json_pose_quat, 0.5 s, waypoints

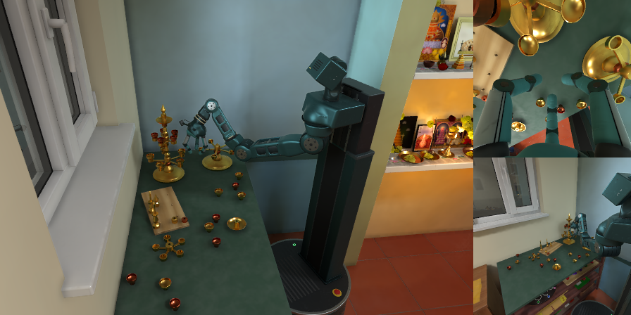R 461 -408 179, 5 -6 -100, -100 -2 -5, 39, tips 0 -28 152, 24 14 152, -24 14 152. Base. Camera 980 967 1019, -41 -75 -51, -89 46 3
{"arm": {"position": [0.461, -0.408, 0.179], "rotation": [0.003, 0.715, -0.698, 0.037], "gripper": 0.039, "thumb": [0.000, -0.028, 0.152], "index": [0.024, 0.014, 0.152], "middle": [-0.024, 0.014, 0.152]}, "base": [0.000, 0.000, 0.000]}

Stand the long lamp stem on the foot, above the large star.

{"arm": {"position": [0.611, -0.287, 0.196], "rotation": [-0.009, 0.814, -0.576, 0.074], "index": [0.024, 0.014, 0.153], "middle": [-0.024, 0.014, 0.153]}}
